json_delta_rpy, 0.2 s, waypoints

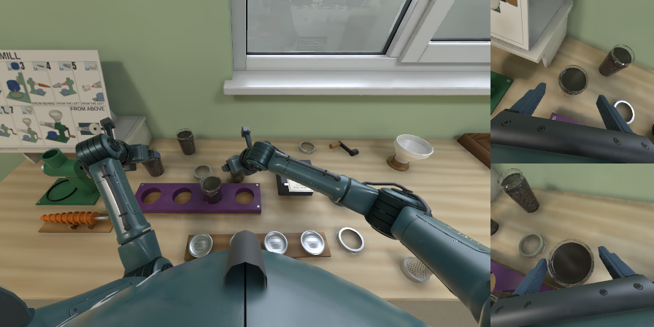R 568 29 74, 58 33 -74, 50 -87 0, 92. L 542 342 129, 65 11 -75, 17 -99 0, 92. Base. Head 0 47. Camera 109 0 564, 68 0 -73, 0 -100 0

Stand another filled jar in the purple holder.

{"right": {"position": {"x": -0.5, "y": 0.1, "z": 0.5}, "rotation": {"roll": 0.0, "pitch": -0.1, "yaw": 0.0}}, "left": {"position": {"x": -0.1, "y": 0.0, "z": 0.1}}, "base": {"forward": -0.2, "left": 0.1, "turn_left": 0.0}, "head": {"pan": 0.1, "tilt": 0.0}}
